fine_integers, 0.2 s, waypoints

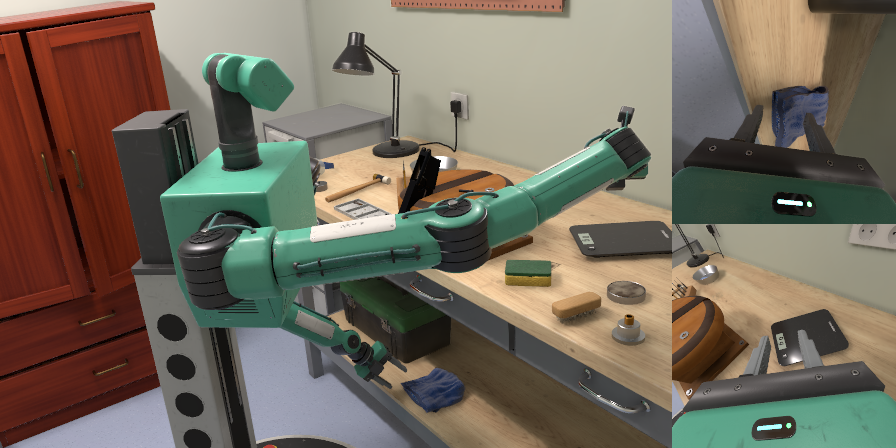R 763 207 1034, 4 86 -50, 100 -5 0, 40. L 230 516 308, 62 27 -74, 68 29 67, 58. Camera 521 -1220 1536, -22 90 -38, 98 19 -11
76255,20721,103352,-16273,-15535,-9384,3993,23018,51644,30803,14347,21781,8470,5844

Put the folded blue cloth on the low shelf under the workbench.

76251,20748,103345,-16272,-15537,-9381,3993,23595,52162,30653,15084,22174,7491,5444
